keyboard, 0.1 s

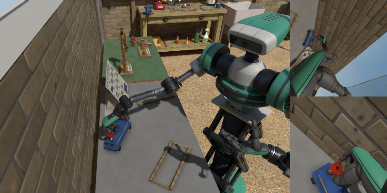R -217 904 899, -1 100 0, -96 -1 -29, 21, tips 15 22 124, 15 71 125, 7 45 63, -10 43 56, -22 42 51. L 337 580 596, -45 -77 46, 84 -54 -8, 96, tips 15 12 123, 21 -106 124, 4 -106 125, -13 -107 122, -28 -104 102. Base. Camera 1028, -1 58 81, 100 2 0

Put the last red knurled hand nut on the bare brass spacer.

R> x15
